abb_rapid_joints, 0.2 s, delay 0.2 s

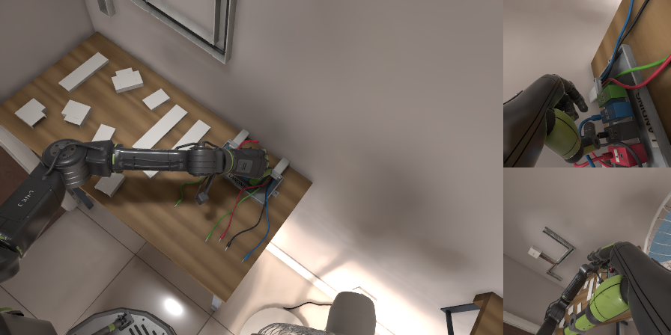R joints -6 69 40 139 -55 41 -109, 307 -169 384, -11 99 -1, 99 11 -1, 96, tips 15 -12 123, 21 106 124, 4 106 125, -13 107 122, -28 104 102. L joints 68 38 -71 77 45 -40 -20, 698 219 58, 58 35 -74, -57 82 -6, 7, tips 18 -30 106, 18 -62 108, 7 -43 74, -10 -40 66, -21 -39 60. Torso joints 400. Base. Camera 321 -88 1043, 33 27 -90, 80 -59 11
T_ROB_R: MoveAbsJ [-6.4,68.5,40.0,139.2,-55.2,41.1,-108.8], vmax, fine, tool0;
T_ROB_R: g_MoveTo 96.0;
T_ROB_R: Set_thumb [14.9,-12.0,123.1];
T_ROB_R: Set_index [21.1,105.6,124.2];
T_ROB_R: Set_middle [3.9,106.3,125.3];
T_ROB_R: Set_ring [-12.5,106.7,121.6];
T_ROB_R: Set_little [-28.2,104.4,102.2];
T_ROB_L: MoveAbsJ [68.4,38.1,-71.3,76.9,44.6,-39.7,-19.5], vmax, fine, tool0;
T_ROB_L: g_MoveTo 7.4;
T_ROB_L: Set_thumb [18.1,-30.2,105.9];
T_ROB_L: Set_index [17.8,-62.3,108.0];
T_ROB_L: Set_middle [6.6,-43.1,73.9];
T_ROB_L: Set_ring [-9.7,-40.2,66.1];
T_ROB_L: Set_little [-21.4,-39.2,59.5];
Set_torso [400.4];
Set_base [0.0,0.0,0.0];

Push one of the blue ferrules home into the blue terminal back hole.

T_ROB_R: MoveAbsJ [-6.4,68.5,40.0,139.2,-55.3,41.1,-108.9], vmax, fine, tool0;
T_ROB_L: MoveAbsJ [72.7,35.2,-70.2,64.5,73.3,-44.6,-36.9], vmax, fine, tool0;
T_ROB_L: g_MoveTo 0.1;
T_ROB_L: Set_thumb [17.2,-35.6,106.7];
T_ROB_L: Set_index [18.5,-53.6,108.1];
T_ROB_L: Set_middle [6.5,-43.2,74.1];
T_ROB_L: Set_ring [-9.8,-39.9,65.4];
T_ROB_L: Set_little [-21.3,-39.3,59.8];
